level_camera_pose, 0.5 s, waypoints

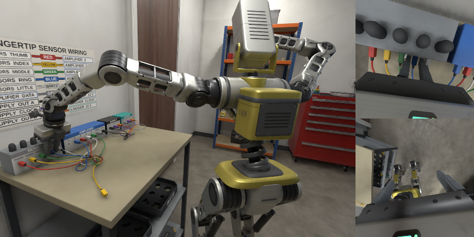R 419 36 988, 0 100 0, 98 0 19, 110. L -499 336 658, -28 95 11, 37 0 93, 22. Base. Camera 388, 1 27 96, 100 -4 0
R605509497500600500598500519110 L375584415472595511537500593022 B500500500

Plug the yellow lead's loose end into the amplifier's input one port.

L382571411470595507522500597022
